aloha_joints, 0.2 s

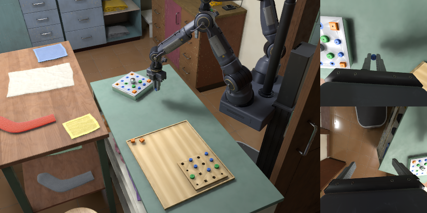R joints -33 32 5 75 -19 86 41, 446 -1 309, 0 0 -100, 0 100 0, 110. L joints -15 41 -53 91 18 52 56, 471 387 93, 0 0 -100, -100 -6 0, 15. Torso joints 562. Base. Camera -536 1451 1157, 52 -57 -64, -74 -67 -1
[-0.255, 0.721, -0.927, 1.597, 0.316, 0.906, 0.971, 0.13, -0.578, 0.558, 0.092, 1.314, -0.325, 1.498, 0.723, 1.00, 0.562, 0.000, 0.000, 0.000]

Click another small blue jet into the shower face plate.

[-0.237, 0.837, -0.891, 1.400, 0.354, 1.006, 1.076, 0.00, -0.578, 0.558, 0.092, 1.314, -0.324, 1.498, 0.723, 1.00, 0.562, 0.000, 0.000, 0.000]
